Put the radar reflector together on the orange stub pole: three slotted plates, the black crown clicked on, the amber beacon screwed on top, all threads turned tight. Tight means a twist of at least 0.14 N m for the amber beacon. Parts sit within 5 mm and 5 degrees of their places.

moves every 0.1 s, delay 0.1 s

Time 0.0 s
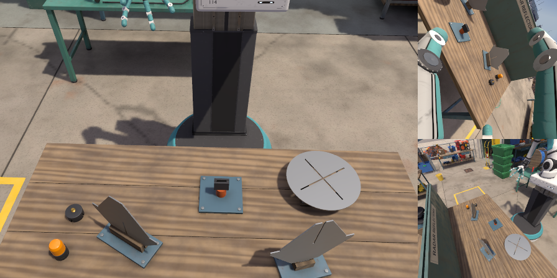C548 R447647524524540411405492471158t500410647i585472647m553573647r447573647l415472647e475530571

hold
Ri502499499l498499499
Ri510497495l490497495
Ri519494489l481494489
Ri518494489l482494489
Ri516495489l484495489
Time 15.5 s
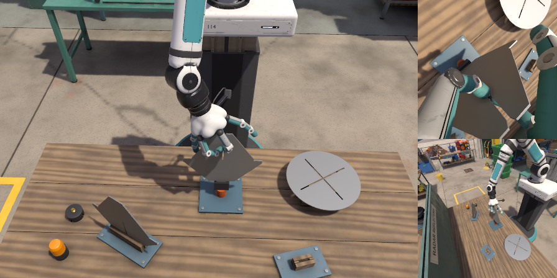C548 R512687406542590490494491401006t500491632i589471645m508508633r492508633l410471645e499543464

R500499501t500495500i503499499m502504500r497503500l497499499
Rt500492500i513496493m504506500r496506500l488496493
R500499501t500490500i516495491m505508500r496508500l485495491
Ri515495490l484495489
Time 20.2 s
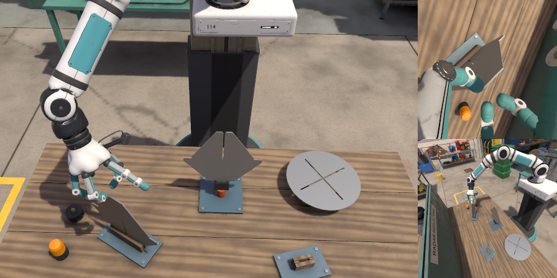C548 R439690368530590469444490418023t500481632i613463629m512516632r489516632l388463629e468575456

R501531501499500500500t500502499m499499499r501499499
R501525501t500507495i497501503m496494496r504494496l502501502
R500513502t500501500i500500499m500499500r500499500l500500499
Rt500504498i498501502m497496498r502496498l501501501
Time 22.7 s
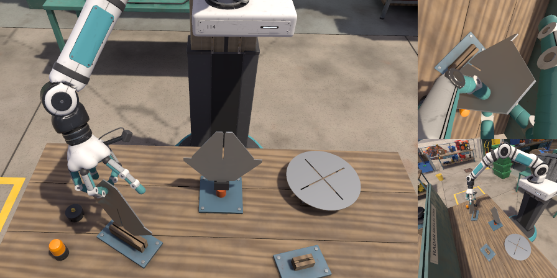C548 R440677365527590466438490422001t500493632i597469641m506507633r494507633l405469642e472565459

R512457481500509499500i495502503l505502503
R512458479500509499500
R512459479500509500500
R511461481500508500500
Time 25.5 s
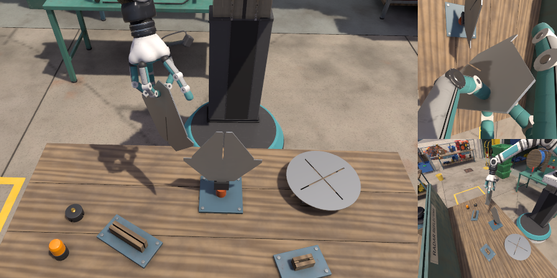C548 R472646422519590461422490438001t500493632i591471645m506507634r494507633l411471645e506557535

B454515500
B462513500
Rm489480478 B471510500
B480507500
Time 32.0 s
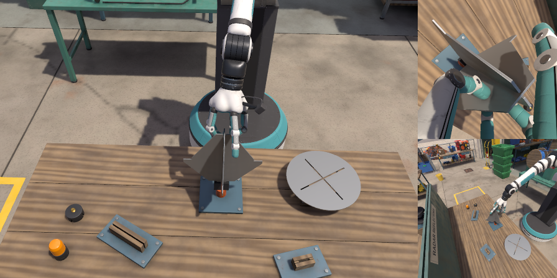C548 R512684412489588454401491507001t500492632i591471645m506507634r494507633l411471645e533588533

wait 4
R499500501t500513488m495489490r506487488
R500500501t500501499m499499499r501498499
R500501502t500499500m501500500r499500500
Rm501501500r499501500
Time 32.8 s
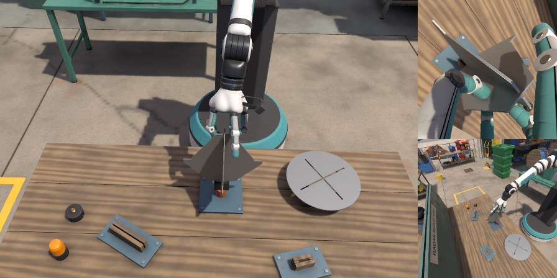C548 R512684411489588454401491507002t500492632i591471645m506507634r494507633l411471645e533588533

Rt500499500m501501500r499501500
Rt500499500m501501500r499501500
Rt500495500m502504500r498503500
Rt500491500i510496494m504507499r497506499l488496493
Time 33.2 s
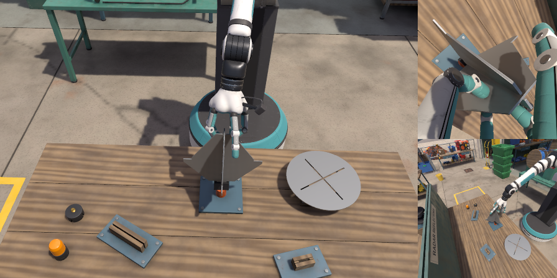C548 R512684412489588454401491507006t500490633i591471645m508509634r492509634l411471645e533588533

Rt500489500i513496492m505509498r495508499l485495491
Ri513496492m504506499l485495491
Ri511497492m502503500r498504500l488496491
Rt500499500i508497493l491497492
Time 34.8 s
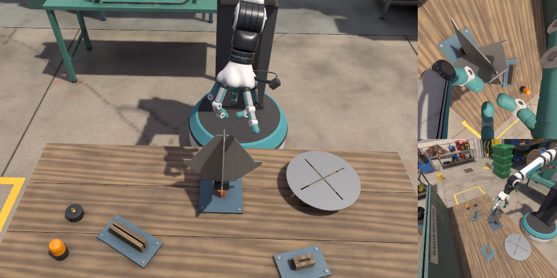C548 R516663415484590460404476485026t500479633i611464631m512517633r488517633l389464631e536576537

R530501520513474519500
R530507522513474519500
R530512521513474518500
R530515520514474518500
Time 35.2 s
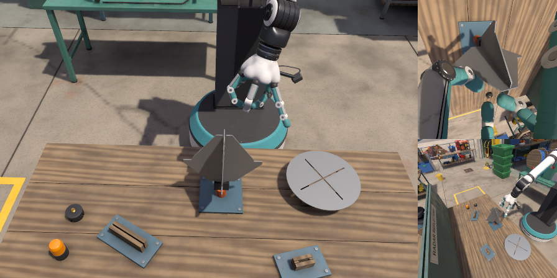C548 R529664423472591469428458444026t500479633i612464630m512517633r488517633l388464630e545571538

R530517520514474518500
R529518520513474518500
R528519519513474518500
R528519519513474518500
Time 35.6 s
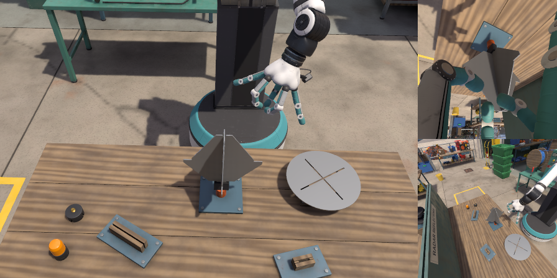C548 R542672432458587473469459414026t500479633i612464630m512517633r488517633l388464630e555570539

R528520519513474518500
R528521518513474518500
R527522518513474519500
R527522518513474519500
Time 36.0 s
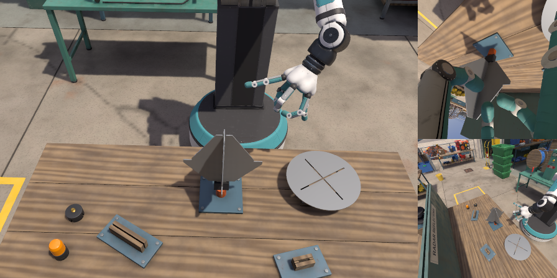C548 R555682440445578470521478405026t500479633i612464630m512517633r488517633l388464630e568574540

R527522518513474519500
R527523517513474519500
R526523517513474519500
R526524517512475519500
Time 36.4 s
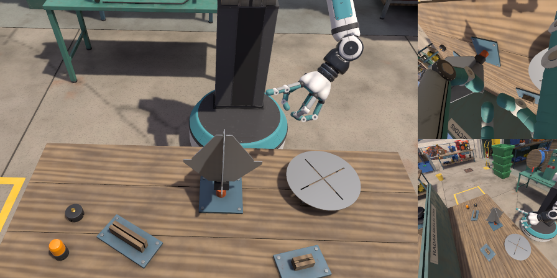C548 R567692447437567461559508419026t500479633i612464630m512517633r488517633l388464630e578580541

R526524516512475519500
R526525516512475520500
R526525515511475521500
R526525514510475521500
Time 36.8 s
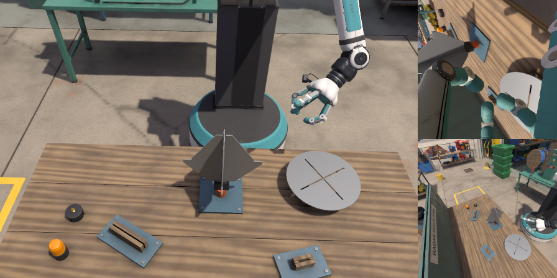C548 R577701452435557450575537446026t500479633i612464630m512517633r488517633l388464630e586586542

R526526513510475521500
R525527513510475521500
R525527512509475521500
R525527510508475522500
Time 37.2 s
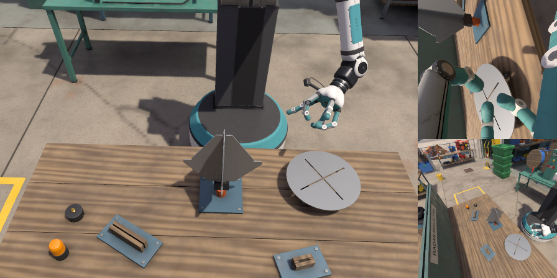C548 R589713457441546434572567483026t500479633i612464630m512517633r488517633l388464630e594597545

R524528507508475523500
R523530503507474523500
R520528497506474522500
R515524489505475522500
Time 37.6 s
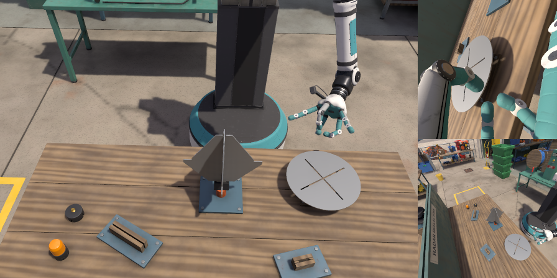C548 R600726458455536419544588515026t500479633i612464630m512517633r488517633l388464630e600611548

R509519483504478520500
R503513482503482516500
R500507486502487510500
R499502493501494504500
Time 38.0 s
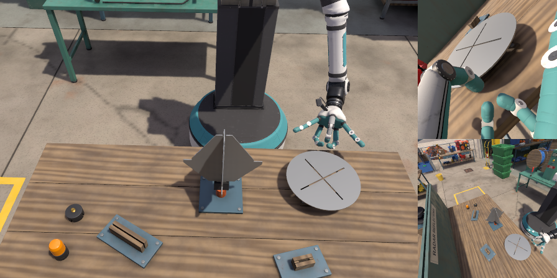C548 R605733451471531409512595529026t500479633i612464630m512517633r488517633l388464630e597622547

hold
hold
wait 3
R498498500
hold
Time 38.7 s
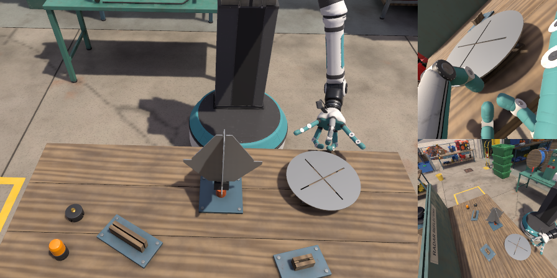C548 R605734450473531409509595530026t500479633i612464630m512517633r488517633l388464630e595623546

hold
hold
R495498487499500501500
R491498472t500502500i501499499m499498500r501498500l499500499
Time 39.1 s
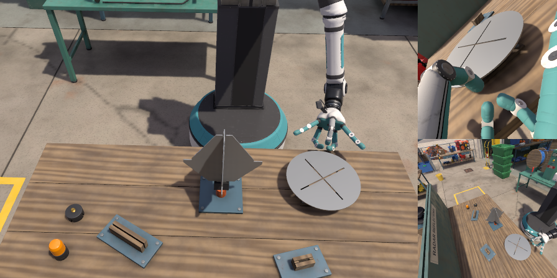C548 R605734449473531409509595530026t500479633i612464630m512517633r488517633l388464630e595623546

R488499465t500502499m499499499r501499499
R489498466t500506496i499500501m496495496r503495496l501500501
R490498470500499500500t500502500i501500499m499498500r501498500l498499498
R492498476t500503498i499500500m498497498r502497498l499499499
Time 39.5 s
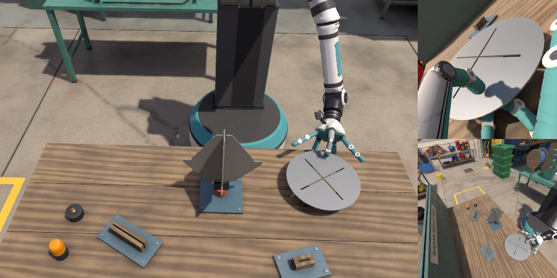C548 R600733433473530409508595529018t500483630i612464630m510514631r490514631l389464631e587632544

R495499487t500498502i501500499m501501502r499501502l498499498
Rt500499501i503499497
Rt500499502i503499498r499501502
Ri504499496
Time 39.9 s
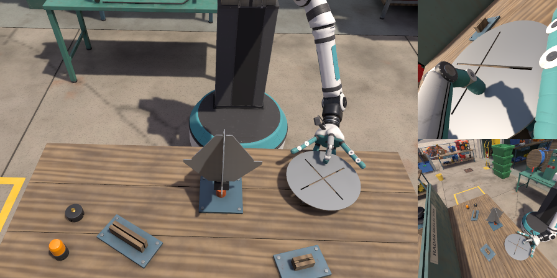C548 R599734429473530409508595529020t500482632i610464631m511514632r489514632l388463630e585635544

Ri502500498
hold
hold
R500499502
hold
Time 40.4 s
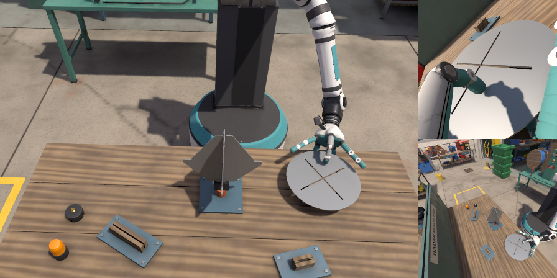C548 R599734429474530408508595529020t500482633i613464629m511515632r489515633l387463629e585635544

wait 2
Rt500503500m498497500r502497500
Rt500505500m497496500r503496500
Rt500505500m497496500r503496500
Rt500505500m497496500r503496500
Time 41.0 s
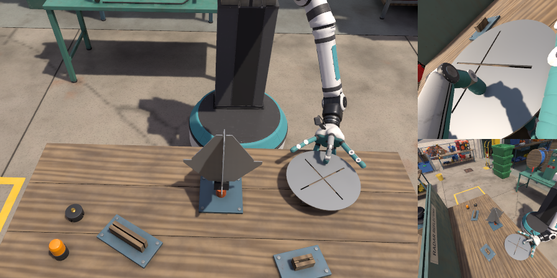C548 R599734429474530408508595529015t500485633i613464629m509513633r491513633l387463629e586635544

Rt500505500m497496500r503496500
Rt500505500m497496500r503496500
Rt500505500m497496499r504495499
Rt500501500m499499499r502498499
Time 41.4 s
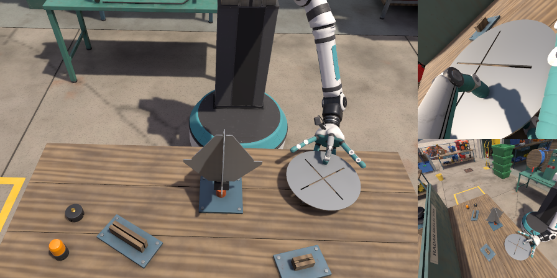C548 R599734429474530408508595529005t500491633i613464629m507508634r493508634l387463629e586635544

R499499500t500509492i497500503m494493492r506493492l501501501
Rt500517482i494501505m489486484r511486483l504501504
Rt500522475m486482478r514482477l507502506
Rt500521477i494502505m487482480r513482479
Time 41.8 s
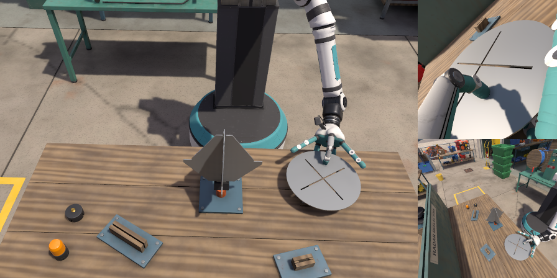C548 R599733429474530408508595529003t500492632i611464631m506508633r494508633l389464631e586635544

R499498502498500500500t500521478i494502505l506502505
R499496502493500502500i494502505l506502505
R499490502489500503500i494502504l506502505
R499481501486500504500i494502504
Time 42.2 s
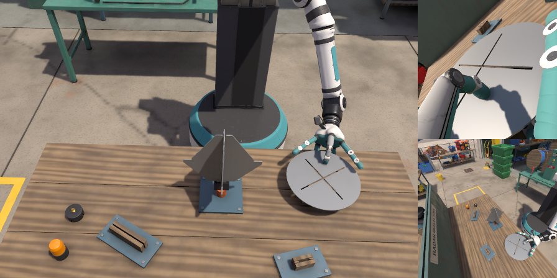C548 R599733429473525407507597524002t500492632i604466637m506508632r495507633l396466637e585638545

R499470501486501504500t500521477i495502504
R499461501488502503500i494502504m488483481r512482480
R497451500491503502500i496501502
R493446500494505501500i500500499
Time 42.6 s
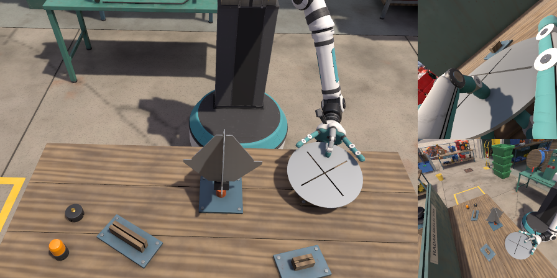C548 R599719429471504405501600504002t500492632i596469642m506507632r495507633l400467640e587633544

R488445499496507500500i500501500
R483446498496508500500i497501501
R477448497496508500500
R472450497496507501500
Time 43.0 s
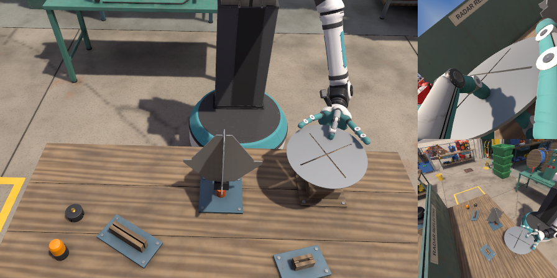C548 R594699429463500407501600500002t500492632i595469643m506507632r495507633l400467640e588617541

R468453497496507501500t500522476i497501502m488483482
R465457496496508501500
R461461495496508500500
R458464495496507500500
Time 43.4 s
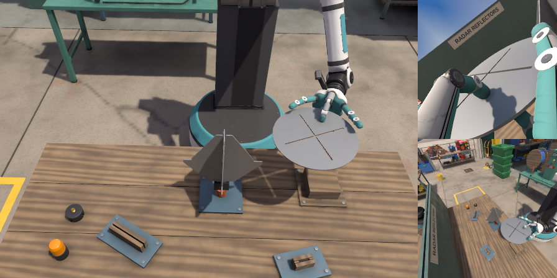C548 R579678427452495412500600494002t500492632i590471645m506507632r495507633l400467640e582598538

R455468496497507501500
R452472496497508501500
R451476495496508501500
R449480494496507502500
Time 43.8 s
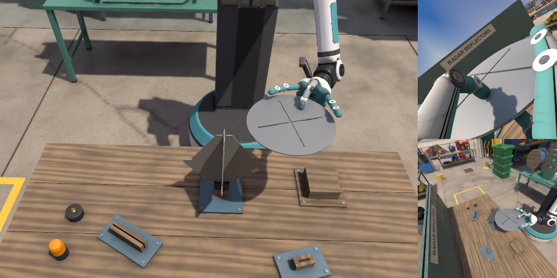C548 R559665424443491418499600491002t500492632i590471645m506508632r495507633l400467640e573590536

R448485494496507502500
R447491495497507501500
R448502495497507501500
R451514495497507502500t500522475i501500499m489482482r511482481
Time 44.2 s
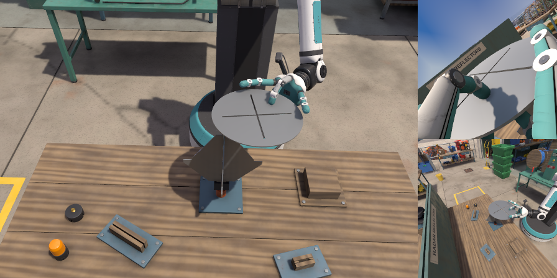C548 R536660422435487425496599487002t500492632i590471645m506508632r495507633l400467640e563591533

R462523496497507502500
R477525498497505501500
R489519501498503501500i499500500
R496508502
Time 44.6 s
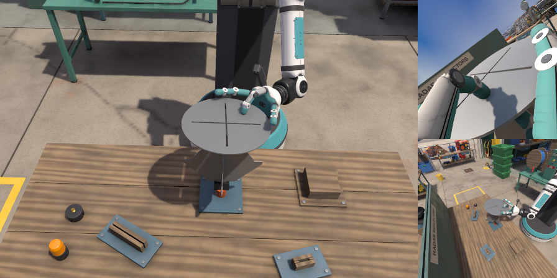C548 R523669420429484431493598484002t500492632i590471645m506507632r495507633l400467640e558603531

hold
hold
R499499501
R499501499499500501500
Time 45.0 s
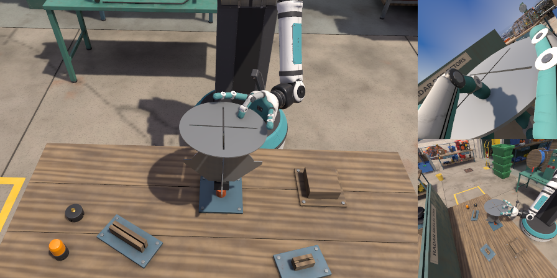C548 R522671420429483432492598484002t500492632i589471645m506507632r495507633l400467640e558606531

R499504497498500501500
R499505497
R499505499
R499503500t500522474m490482483r510482482
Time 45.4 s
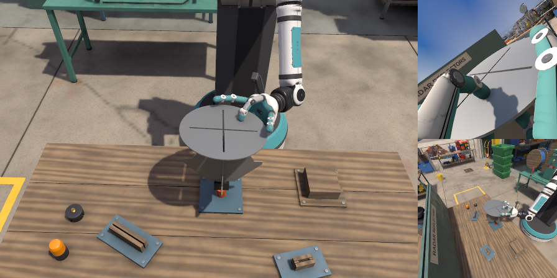C548 R522674419429482432492598483001t500492632i589471645m506507632r495507633l400467640e558611531

R499501500499500500500
R499499499m487482480r513482479
R500499498
R501499498
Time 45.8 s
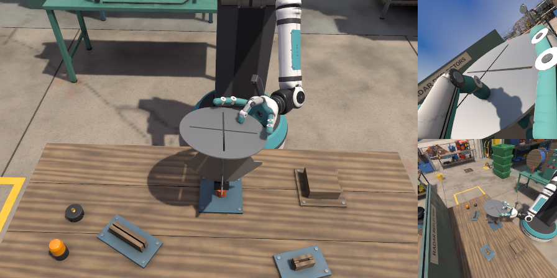C548 R522674418429481432492598482001t500493632i589471645m506507632r495507633l400467640e558612531

R501498498
R501498498
R501498498
R501498498
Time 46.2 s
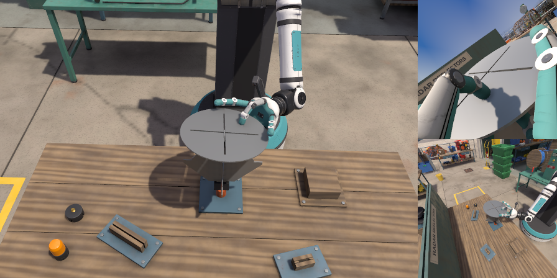C548 R523674417429482432492598482001t500493632i589471645m505508632r495507633l400467640e558614531

R501498498
R500498499
R498498499
R496498499
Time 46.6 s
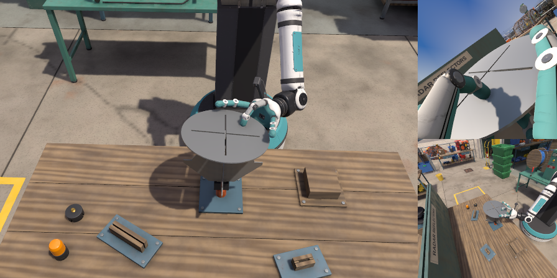C548 R523674415429482433492598482001t500493632i589471645m505508632r495507633l400467640e558615531

R495499499
R495499500
R497499500
R498499499
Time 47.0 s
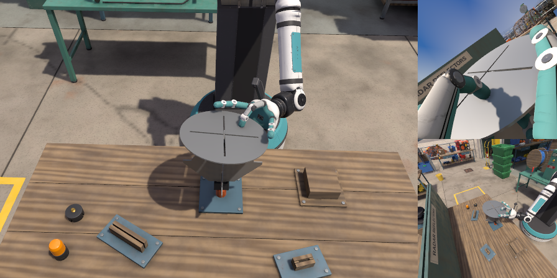C548 R522674415429482432492598482001t500493632i589471645m505508632r495507633l400467640e557616531

R499499498
hold
R499497498
R498497499
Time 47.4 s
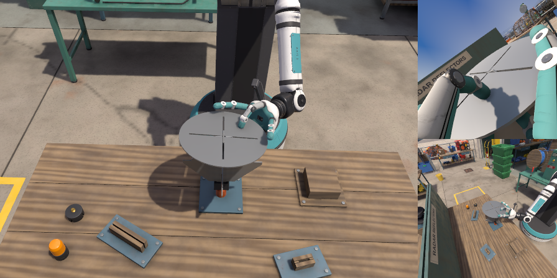C548 R522675414428482432492598482001t500493632i589471645m506508632r495508633l400467640e557617531

R499498501500499501500
R499498503501499501500
R498498505501499500500
R498498505
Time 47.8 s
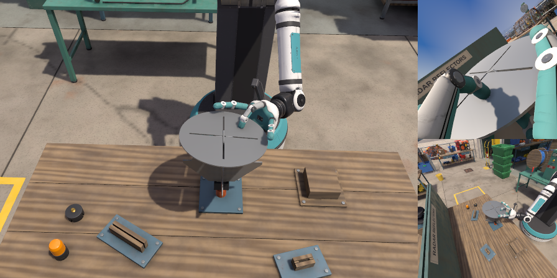C548 R522675414429482432491598483001t500493632i589471645m505508632r495508633l400467640e557616531

R499497506501500500500
R500498506502500500500
R500499504503500499500
R499500502504500499500
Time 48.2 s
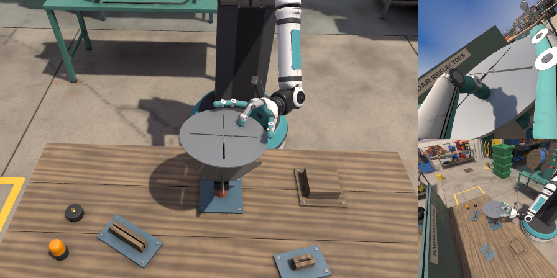C548 R522675416429485431492599486001t500493632i589471645m505508632r495508633l400467640e557612531

R500500502504500499500
R500499502503500499500
hold
hold
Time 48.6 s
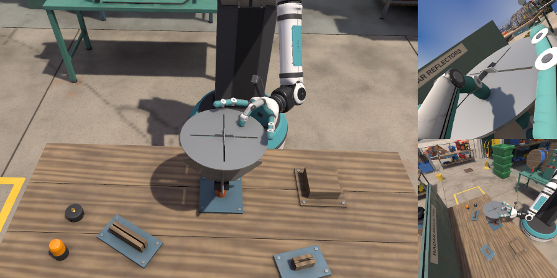C548 R522676416429490430494600492001t500493632i589471645m505508632r495508633l400467640e558608531

hold
hold
R499507501502500499500
R499516501503501498500
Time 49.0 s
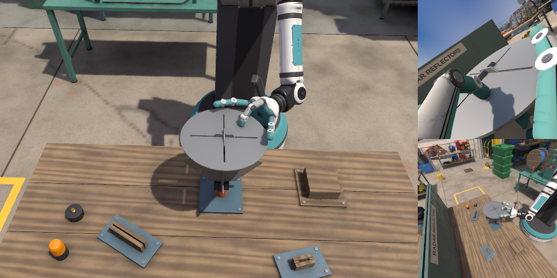C548 R522677416429492430496600494001t500493632i589471645m505508632r495508633l400467640e558608531

R500523501502501499500t500521475m487482479
R500526501501500500500
R499529502
R498527501
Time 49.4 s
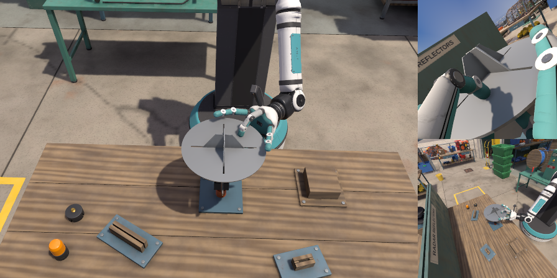C548 R523689416428495430497600497001t500493632i589471645m505508632r495508633l400467640e558619531

R499523501
R499518502
R499513502
R499509502
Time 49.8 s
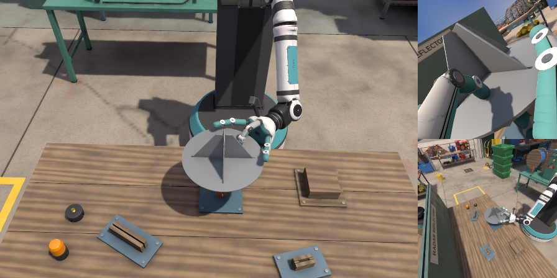C548 R522698416428495430497600497001t500493632i589471645m505508632r495508633l400467640e558631533

R499504501
hold
hold
R499500502500500500500t500517483m490486485r510485485
Rt500506495m496495496r504494496
